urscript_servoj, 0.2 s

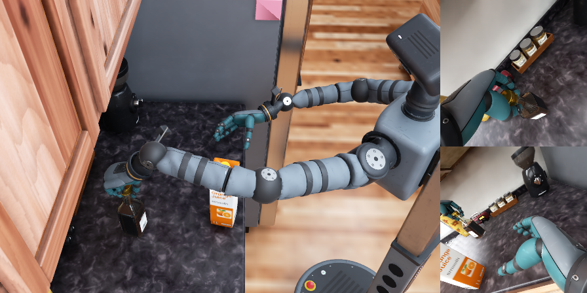R joints 61 6 -77 67 -73 19 -152, 480 232 97, -35 87 -34, 93 37 0, 91, tips 15 -6 125, 21 100 125, 4 99 125, -13 100 122, -28 100 105. L joints 118 70 -113 41 94 -62 0, 469 623 185, 0 0 -100, -86 -51 0, 18, tips 15 -27 124, 24 -60 125, 6 -62 125, -10 -43 56, -22 -42 51. Torso joints 773. Camera -216 924 1116, 50 -46 -73, -68 -74 0
servoj([1.0692, 0.1036, -1.3405, 1.1717, -1.2744, 0.3309, -2.6499]) # right
rq_move(14) # right
set_thumb([0.015, -0.006, 0.125]) # right
set_index([0.021, 0.100, 0.125]) # right
set_middle([0.004, 0.099, 0.125]) # right
set_ring([-0.013, 0.100, 0.122]) # right
set_little([-0.028, 0.100, 0.105]) # right
servoj([2.0592, 1.2303, -1.9775, 0.7240, 1.6365, -1.0736, -0.0026]) # left
rq_move(206) # left
set_thumb([0.015, -0.027, 0.124]) # left
set_index([0.024, -0.060, 0.125]) # left
set_middle([0.006, -0.062, 0.125]) # left
set_ring([-0.010, -0.043, 0.056]) # left
set_little([-0.022, -0.042, 0.051]) # left
set_torso([0.773])

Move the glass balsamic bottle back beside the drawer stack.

servoj([1.0681, 0.1045, -1.3398, 1.1729, -1.2740, 0.3312, -2.6511]) # right
servoj([2.0314, 1.2293, -1.9767, 0.7161, 1.6398, -1.0547, 0.0035]) # left
rq_move(246) # left
set_thumb([0.017, -0.049, 0.117]) # left
set_index([0.022, -0.051, 0.122]) # left
set_middle([0.006, -0.051, 0.120]) # left
set_ring([-0.010, -0.042, 0.056]) # left
